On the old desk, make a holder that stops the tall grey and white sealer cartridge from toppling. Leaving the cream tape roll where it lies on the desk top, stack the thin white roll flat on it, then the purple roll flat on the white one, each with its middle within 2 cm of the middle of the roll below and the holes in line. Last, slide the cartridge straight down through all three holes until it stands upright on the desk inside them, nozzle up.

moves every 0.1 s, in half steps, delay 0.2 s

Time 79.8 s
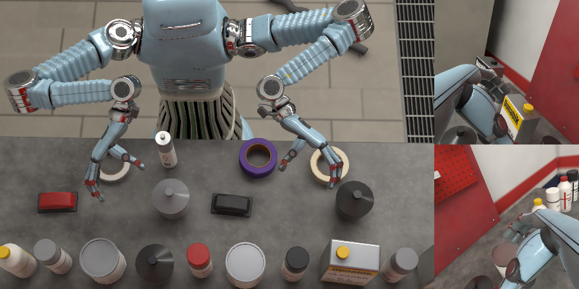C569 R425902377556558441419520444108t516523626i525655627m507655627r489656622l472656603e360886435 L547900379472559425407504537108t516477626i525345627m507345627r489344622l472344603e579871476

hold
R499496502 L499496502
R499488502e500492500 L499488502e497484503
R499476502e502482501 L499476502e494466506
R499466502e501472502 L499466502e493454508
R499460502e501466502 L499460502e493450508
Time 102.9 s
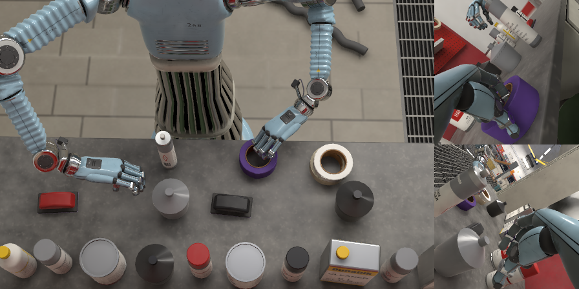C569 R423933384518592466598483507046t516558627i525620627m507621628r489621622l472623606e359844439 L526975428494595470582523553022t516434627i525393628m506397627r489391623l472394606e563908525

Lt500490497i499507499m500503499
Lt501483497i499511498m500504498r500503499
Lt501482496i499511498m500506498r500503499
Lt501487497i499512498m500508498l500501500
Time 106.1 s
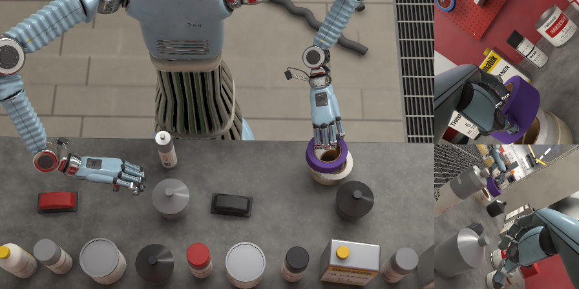C569 R423933384518592466598483507046t516558627i525620627m507621628r489621622l472623606e359844439 L568949424522595479496522597014t516429626i525397627m506400628r489392622l472402606e586864520

L504498499501496498500
L500498500
hold
L500498500498500499500
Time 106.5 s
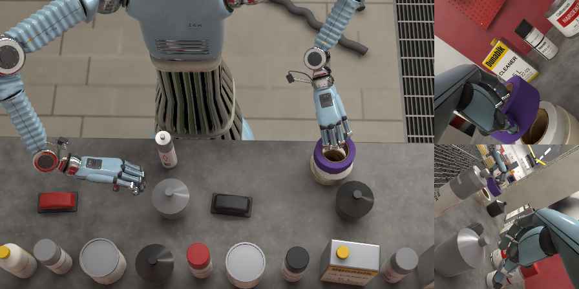C569 R423933384518592466598483507046t516558627i525620627m507621628r489621622l472623606e359844439 L571949424524595481490522597014t516429626i525397627m506400628r489392622l472402606e586865519

hold
L500500500
L500510500
L501522502
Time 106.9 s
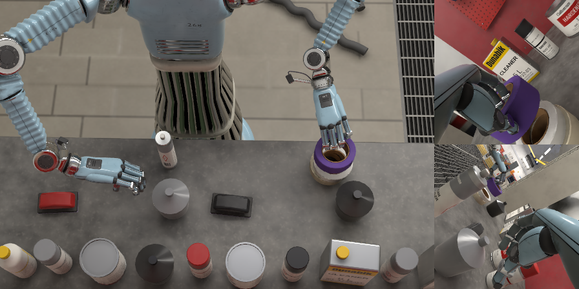C569 R423933384518592466598483507046t516558627i525620627m507621628r489621622l472623606e359844439 L571949424524595481490522597014t516429626i525397627m506400628r489392622l472402606e586865520

L503534503
L504542501
L501536502
L499526502t502484494i498511496m500507497r500503500e493524502
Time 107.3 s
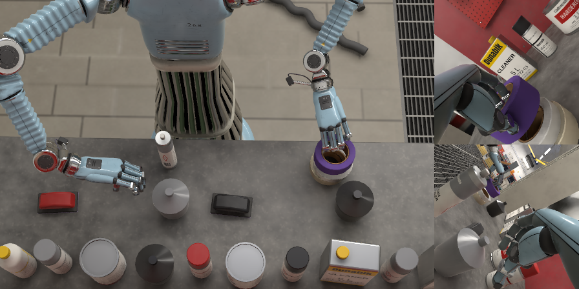C569 R423933384518592466598483507046t516558627i525620627m507621628r489621622l472623606e359844439 L571954424524595481490522597014t516429626i525397627m506400628r489392622l472402606e585870521

L500512500t501494498i499504499m500503499r500501500e499510498
Lt500501500i500499500m500499500r500499500l500499500
Lt500503500i501497500m500497500r500497500l500497500
Lt500503502i500495500m500495500r500495500l500494500
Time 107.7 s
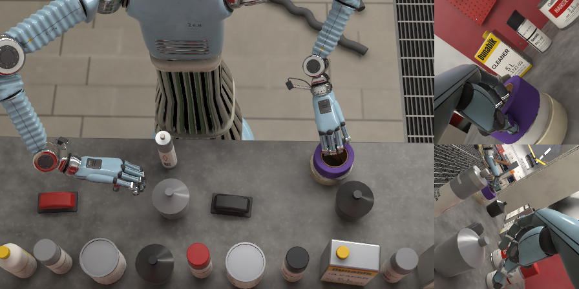C569 R423933384518592466598483507046t516558627i525620627m507621628r489621622l472623606e359844439 L572960424524595481490522597015t516429626i524397627m507400628r489392623l472402606e583877522

Lt500508500i500488499m500485499r500488500l499483501
Lt501504499i500490500m500487500r500492500l500483500
Lt500504499i500495500m500492500r500498500
Lt500499500
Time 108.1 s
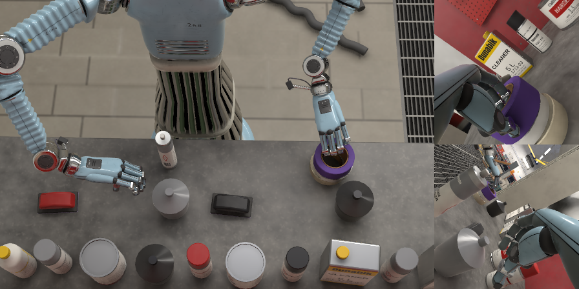C569 R423933384518592466598483507046t516558627i525620627m507621628r489621622l472623606e359844439 L572960424524595480490522597026t516434628i525391627m507394628r489387623l472395606e583876522

Lt500500499
Lt500497498
hold
hold
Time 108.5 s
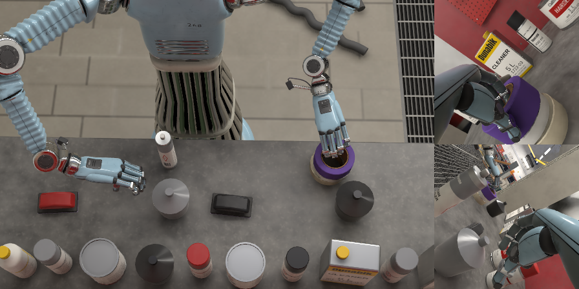C569 R423933384518592466598483507046t516558627i525620627m507621628r489621622l472623606e359844439 L572960424524595480490522597036t516438628i525385627m507385628r489384623l472382606e583876522

hold
L500490500t500511501i500488500m500488500r500489500l501489500
L500478500t500521500i500478500m500480500r500483500l501481501
L498460501t500520500m500481500r500482500
L494446498500502500500m500488499r500488499
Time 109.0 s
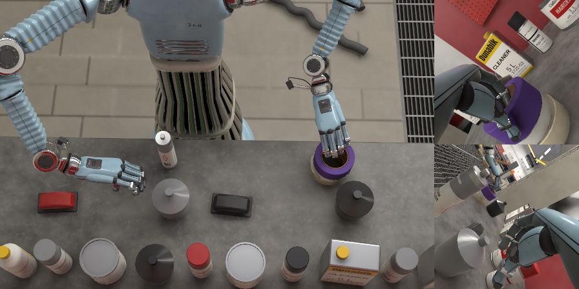C569 R423933384518592466598483507046t516558627i525620627m507621628r489621622l472623606e359844439 L572958424524595480490522597054t516446628i525375628m507375628r489375623l473372607e584874522

L480448492500512500500l500495499e517440480
L462458482499522502500
L447470475499528502500r500499500
L433478471499534502500
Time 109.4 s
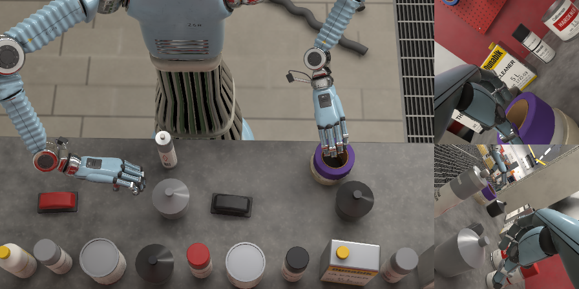C569 R423933384518592466598483507046t516558627i525620627m507621628r489621622l472623606e359844439 L567947422522595478499523597078t516458627i525364627m507364627r489364622l473361606e587863518

L426484467500536500500
L424486467500536500500e508500459
L420486467499536502500e510500455
L416484468499536504500
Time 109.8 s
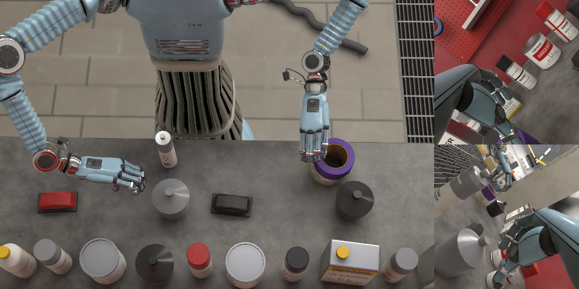C569 R423933384518592466598483507046t516558627i525620627m507621628r489621622l472623606e359844439 L553944416516595474521522595078t516458627i525364627m507363627r489363622l473360606e588861513

L411482469499536502500
L409480470501538502500
L406478473501538502500
L403476475499536502500
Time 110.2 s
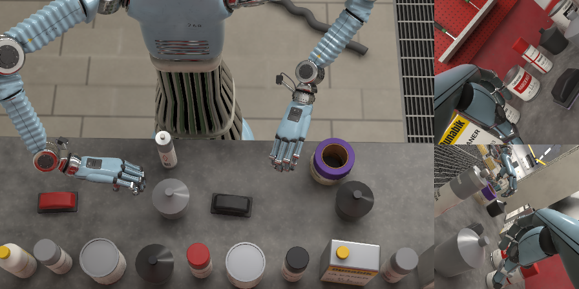C569 R423933384518592465598483507046t516558627i525620627m507621628r489621622l472623606e359844440 L534940408508595471546523586078t516458627i525364627m507363627r489363622l473360606e590862502

L401472476499536504500
L399470480499536504500
L398470486499534502500
L397468490499534502500
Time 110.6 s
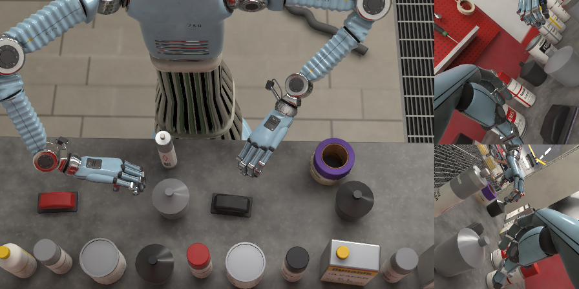C569 R423933384518592465598483507046t516558627i525620627m507621628r489621622l472623606e359844440 L513935403498595470568523570078t516458627i525364627m507363627r489363622l473360606e590863486

L397468496501532504500
L399468503501530504500e471486410
L399468509499530502500e465486410
L399470515499530502500e461490415
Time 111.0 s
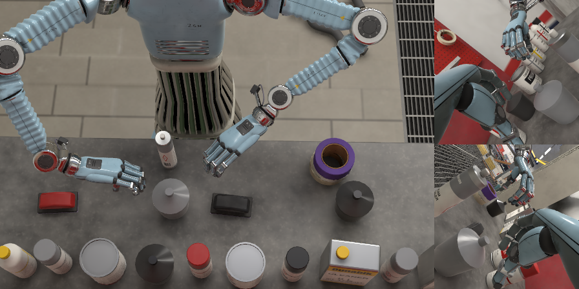C569 R423933384518592466598483507046t516558627i525620627m507621628r489621622l472623606e359844439 L487927401489595471584525549078t516458627i525364627m507363627r489363622l473360606e585862462

L400472526501530502500e455494420
L404474535499528502500e450496424
L411482544499524502500
L423488548500522500500
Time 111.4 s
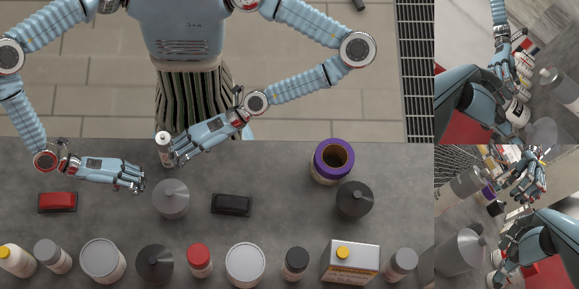C569 R423933383518592466598483507046t516558627i525620627m507621628r489621622l472623606e359844439 L464921406482595474592525529078t516458627i525364627m507363627r489363622l473360606e576860444

L440494545500516500500
L459498538501512502500
L475498528501508502500
L487500517
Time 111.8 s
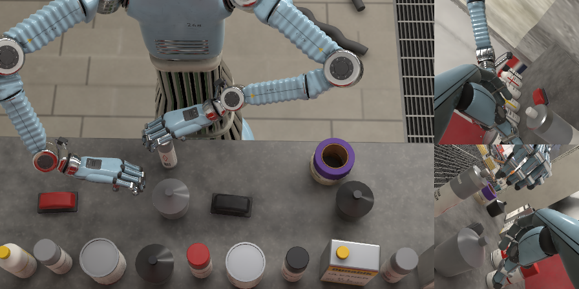C569 R423933383518592466598483507046t516558627i525620627m507621628r489621622l472623606e359844439 L451920415479595477595525518078t516458627i525364627m507363627r489363622l473360606e569861435

L494500506500502500500
hold
hold
hold
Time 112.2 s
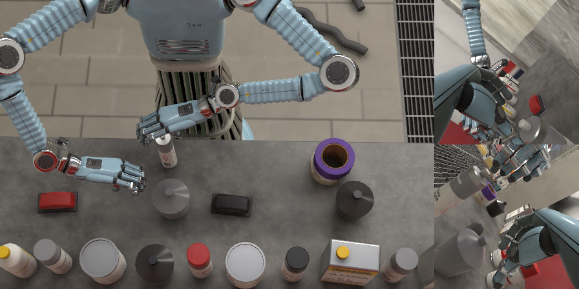C569 R423933384518592466598483507046t516558627i525620627m507621628r489621622l472623606e359844439 L448920418478595478596526515078t516458627i525364627m507363627r489363622l473360606e566863433

L501514502
L499530504
L499546504
L499556502t500495500i500505500m500505500r500505500l500505500
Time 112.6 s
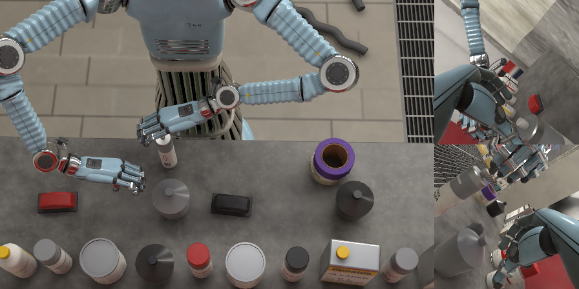C569 R423933384518592466598483507046t516558627i525620627m507621628r489621622l472623606e359844439 L448923418478595478595526515078t516458627i525364627m507363627r489363622l473360606e566866433

L500556500
L502550501t500495500i500505500m500505500r500505500l500505500
L501538502t500498500i500501500m500501500
L499526502t500495500i500504500m500502500
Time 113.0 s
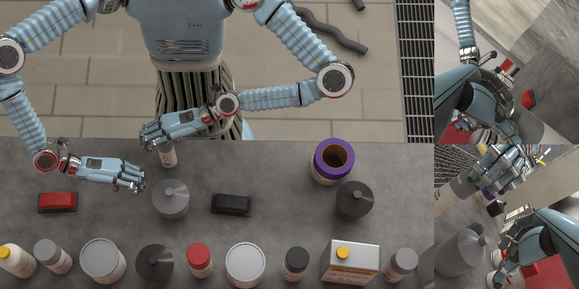C569 R423933384518592466598483507046t516558627i525620627m507621628r489621622l472623606e359844439 L448934418478595478595526515069t516454628i525368627m507368627r489367622l473365606e566874435

Lt501500500i500501500
L500502500t500501500
Lt500501500i500506500m500506500r500506500l500506500
Li500512500m500512500r500512500l500512500
